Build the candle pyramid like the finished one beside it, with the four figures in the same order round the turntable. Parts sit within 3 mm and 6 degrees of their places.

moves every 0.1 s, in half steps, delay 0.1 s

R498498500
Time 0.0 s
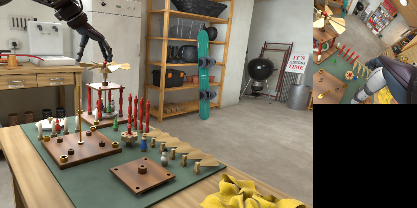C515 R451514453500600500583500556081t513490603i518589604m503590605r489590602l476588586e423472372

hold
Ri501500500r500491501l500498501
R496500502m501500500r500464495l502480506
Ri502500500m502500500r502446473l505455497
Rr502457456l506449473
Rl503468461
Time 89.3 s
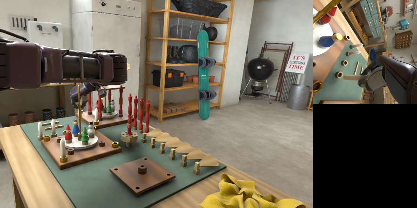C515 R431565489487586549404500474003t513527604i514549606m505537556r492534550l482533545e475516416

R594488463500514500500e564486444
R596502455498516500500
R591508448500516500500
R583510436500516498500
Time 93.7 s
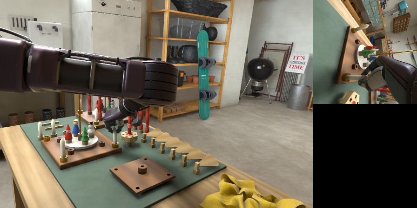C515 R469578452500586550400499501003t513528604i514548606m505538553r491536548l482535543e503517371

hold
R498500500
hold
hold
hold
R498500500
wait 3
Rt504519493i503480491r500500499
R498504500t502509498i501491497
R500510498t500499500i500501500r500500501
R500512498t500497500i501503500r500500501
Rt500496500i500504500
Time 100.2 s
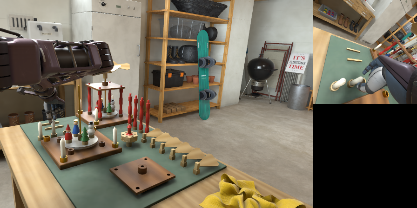C515 R403581477500600499501501600015t512520604i513558606m505537562r492534555l482533550e460513425

hold
hold
hold
hold
Rt500505500i500493500
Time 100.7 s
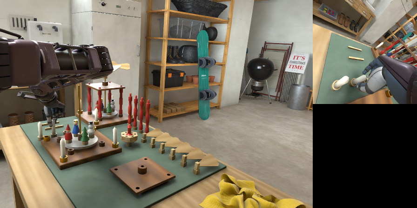C515 R403583477500600500501500600015t512520604i513558606m505537562r492534555l482533550e459514425

R500500500
Rt500505500i500493499
Rt500504500i501493499
Rt500504500i501494500
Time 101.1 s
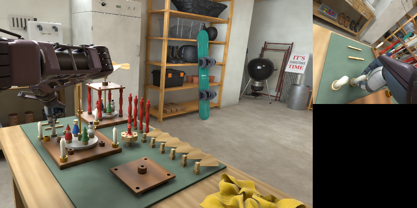C515 R403583477500600500501500600006t513525605i513550605m505537562r492534555l482533550e459514425

Rt500501500i500498500
Rt500505498i500496498l500500499
Rt501507498i501494497m500500497r500500497l500500498
Rl501500498
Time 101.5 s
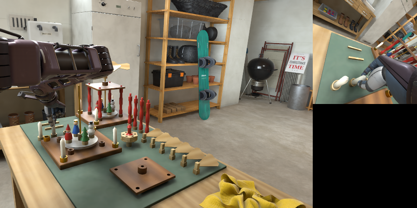C515 R403583477500600500501500600004t512526604i513549605m505537561r492534554l482533549e460514425

Rt501508498i501493498l501500498
Rm500500497r500500498l501500498
Rr500500498l500500498
hold
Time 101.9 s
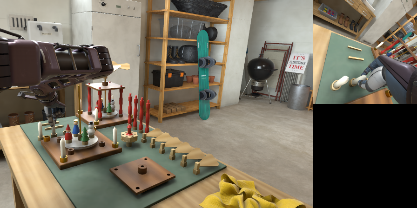C515 R403583477500600500501500600004t513526604i513549605m506537557r492534551l482533546e460514425

Rm500500497r500501498l500500498
hold
hold
R500472498
R500448504500498502500
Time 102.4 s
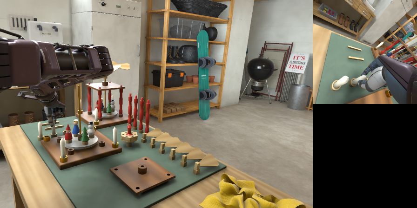C515 R403581477500600499501501600004t513526604i513549605m506537555r492535549l482533545e460513425

R512440533500488502500
R523450564500476500500e504460498
R536466591500466498500
R543480598500460498500
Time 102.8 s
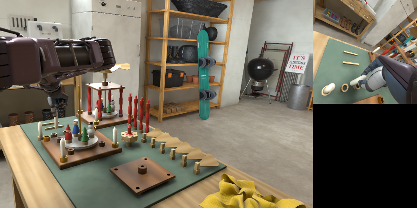C515 R407571488500600499486501599004t513526604i513549605m506537555r492535549l482533545e461506425

R561492580500458500500
R578492554502458502500
R592494510502458500500
R595496471502458498500
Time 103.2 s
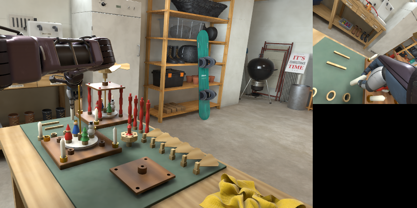C515 R422570500500600499459501591004t513526604i513549605m506537555r492535549l482533545e465510423

R587500452502462498500
R577504447500468500500
R556514460500476500500
R535520472500484500500
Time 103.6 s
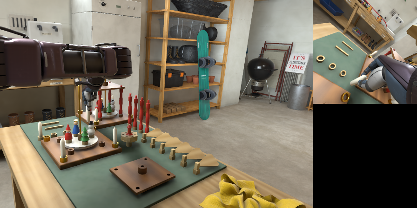C515 R437570491500600500441500581004t513526604i513549605m506537555r492535549l482533545e479514413

R514516484
R504504496
R498498498498500498500
hold
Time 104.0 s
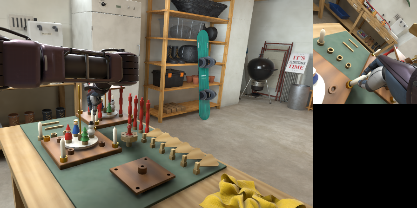C515 R440573489501600500437501577004t513526604i513549605m506537555r492535549l482533545e480516412

hold
R498500500
Re498492502
hold
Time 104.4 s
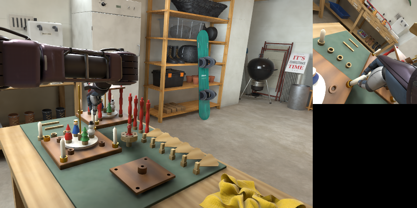C515 R440573489501600499437501578004t513526604i513549605m506537555r492535549l482533545e480515412

hold
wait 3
R498500498
R496504498
R496506498
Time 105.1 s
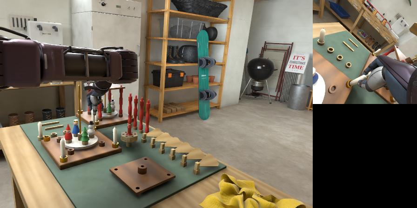C515 R440573489501600499437501577004t513526604i513549605m506537555r492535549l482533545e480515412

R498508498
R498508498
R498506498
R498504498
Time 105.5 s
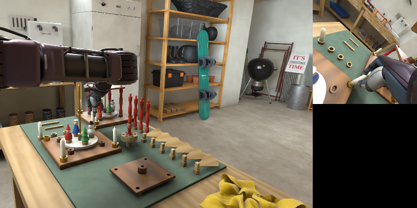C515 R440575489501600499437501577004t513527604i513549605m506537555r492535549l482533545e480516412

hold
hold
hold
R498500500t502512497i502488496r500501499l500501500
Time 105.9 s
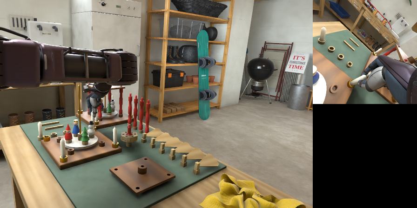C515 R440575488501600499437501578004t513527604i513549605m506537555r492535549l482533545e480516412

Rt503519493i504481492
R498502500t503521492i504480491m500500499r500501499l500501499
R498508498r500501498
R498512498i504480491m500501498l500501499
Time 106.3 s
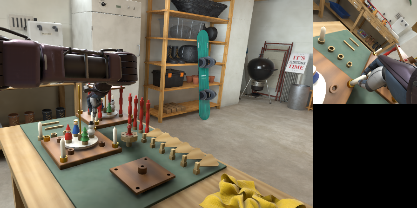C515 R440576489501600499437501577003t513527604i513548605m506537554r492536548l482534544e479516412

R498514498l500501499
R498514498
R498516498
R498516500
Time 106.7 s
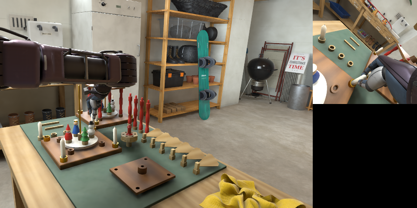C515 R440578488501600499437501577003t513528604i513548605m506538553r492536547l482535543e479518412

R500516500
R500514498
hold
hold
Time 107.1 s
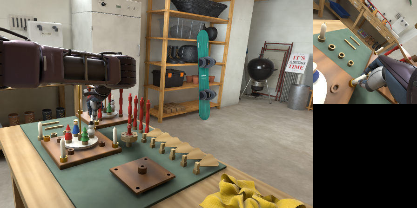C515 R440578489501600500437501578003t513528604i513548605m506538553r492536547l482535543e479518412

R498500502500500500500
hold
hold
hold
hold
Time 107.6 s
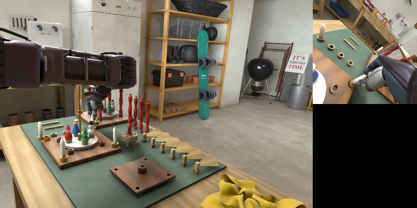C515 R440578489501600500437501578003t513528604i513548605m506538553r492536547l482535543e479518412

R498500500
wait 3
R498500498t502516494i503484493
R498506496t501506498i501494498
R498512496t500499500i500501500
R498514496t500497500i500503500
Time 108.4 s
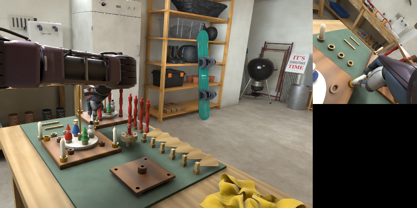C515 R440579489501600500437501578006t513526604i513550605m506538553r492536547l482535543e479519412

Rt500496500i499505500
Rt500494500i499507500m500500503r500500502l500500502
R498498498t500497500m500499506r500498505l500498504
Rt500499500i500503500m500497505r500499503l500499503
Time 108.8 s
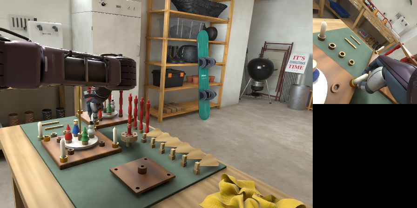C515 R440580489501600500437501578013t513521604i512557605m506537557r492535550l482534546e479519412

Rm500499505r500498505l501498504
Rm500501503r500499504l501499503
Rm500501503
hold
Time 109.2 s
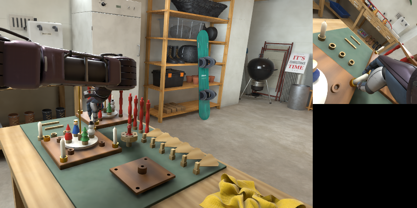C515 R440580489501600500437501578013t513521604i513557605m505537562r492534555l482533550e479519412

Rr500500501l500500501
Rm499500501
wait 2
R498476498t500499500i500502500
R496454498
R486430500502502498500
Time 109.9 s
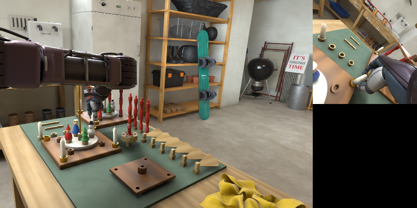C515 R440576489501600500437501578014t513521604i513558605m505537562r492534555l482533550e480517412

R468422502502504496500
R438438503503506494500e482448520
R410468502505508493500e465458530
R393496498505508493500e454470535
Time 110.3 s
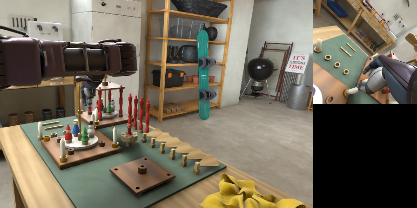C515 R429564489504600502440501580015t513521604i513558605m505537562r492534555l482533550e477508415

R392510490505510493500
R398518473505510493500
R403518457507510493500
R411520440507508493500
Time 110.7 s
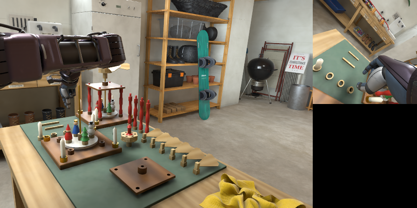C515 R409567485510599505445501584015t513521604i513558605m505537562r492534555l482533550e467505422

R422520432505508493500
R436520435503508494500e470508516
R447520444504506496500
R463524458502504498500
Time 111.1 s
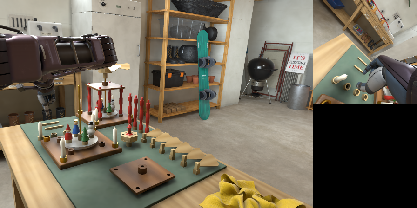C515 R395572472515599509450500586015t513521604i513558605m505537562r492534555l482533550e461507425

R475526473
R488518487500502498500
R495506494
R498500498
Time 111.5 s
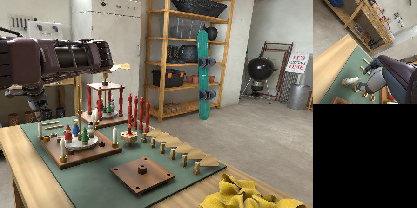C515 R393575469515598508451500587015t513521604i513558605m505537562r492534555l482533550e459510426

hold
hold
R500518500
R500534500
R500540498
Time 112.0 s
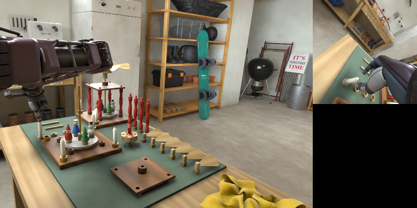C515 R393579469516598508451501587015t513521604i513558605m505537562r492534555l482533550e459513426

R498530498
R498518498
hold
hold
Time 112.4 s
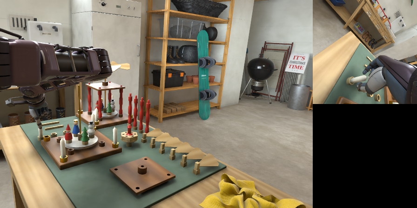C515 R393583469515598508451500587015t513521604i513558605m505537562r492534555l482533550e459516426

hold
R500500500t500504500i500495500
hold
R500500500t500504500i500495500
Rt500503500i500494500
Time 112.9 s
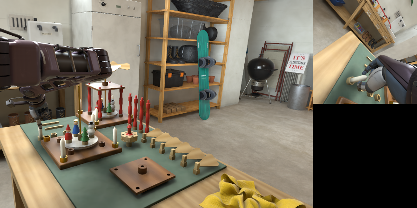C515 R393583469515598508451500587009t513524604i513554606m505537562r492534555l482533550e459516426

Rt500503500i500494500
Rt500503500i501494500
Rt500501500
Rt500503499i501495498
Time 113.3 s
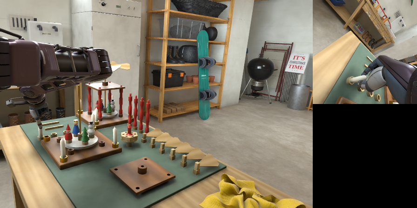C515 R393583469515598508451500587005t513525605i514549606m505537562r492534555l482533550e459516426

Rt501507498i501493497m501500497r500500498l500500498
Rl501500498
Rt501509498i501493498r500500497
Rm500500497l501500498
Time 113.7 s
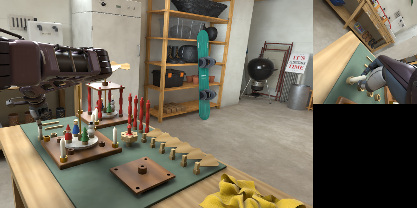C515 R393583469515598508451500587004t513526604i514548605m506537559r492534553l483533548e459516426

Rt501508498r500500498
Rm500500497r500500498l500500498
hold
Rm500500498r499501498
hold
R498496498
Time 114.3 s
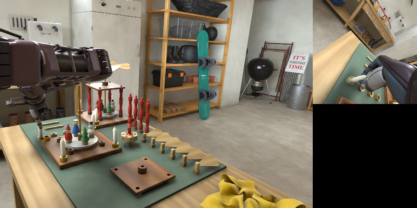C515 R393583469515598508451500587004t513527604i514549606m506537555r491535550l482533546e459516426

R498478498t501507498r500501499l500501499
R502458496500498500500e506466499
R514442484500492500500e525450491
R527438471500486500500
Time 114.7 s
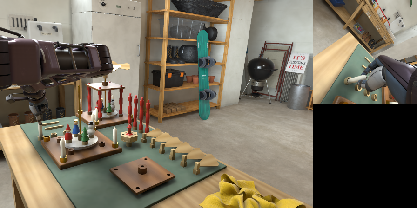C515 R394576468515598509449500586004t513527604i514549606m506537555r492535549l482534545e461510425

R542456459500480500500
R547478454498480500500
R538504462498484500500
R523516475500490498500
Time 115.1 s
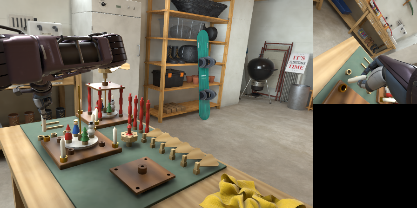C515 R403570460514599510439500579004t513527604i514549606m506537555r492535549l482534545e472506418

R509514487500494498500
hold
hold
R498500500
hold
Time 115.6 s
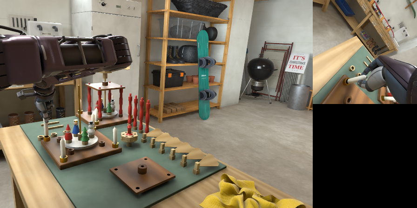C515 R404572459514598510437501577004t513527604i514549606m506537555r492535549l482534545e474507417

R498502500
R498504500
R498506500
R498508498
R498508498
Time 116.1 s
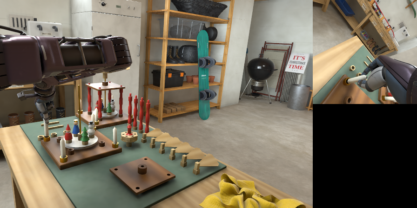C515 R404574459514598510437501577004t513527604i514549606m506537555r492535549l482534545e474508417

R498508498
R498506500
hold
R498502498
